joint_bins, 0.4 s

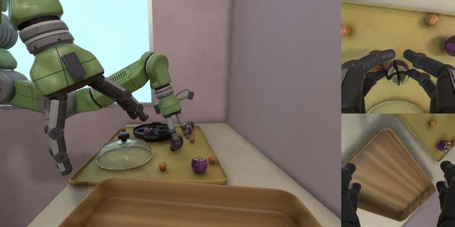R joints -9 -45 90 93 117 156 95, 425 -124 177, 35 13 -93, 80 47 37, 126, tips 18 -74 147, 18 74 147, -18 74 147, -18 -74 147. L joints -7 7 53 58 139 121 -132, 633 127 74, 33 -5 -94, -14 -99 0, 11, tips 18 15 144, 18 -12 143, -18 -26 146, -18 26 147. Torso joints 636. Base. Camera 476 -438 272, 21 96 -20, 98 -21 -2

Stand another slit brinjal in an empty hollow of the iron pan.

128 128 128 128 128 128 128 255 128 128 128 128 128 128 128 128 128 128 128 128 159 123 146 128 121 148 104 22 128 128 128 128 128 128 128 128 128 128 128 128 128 128 128 128
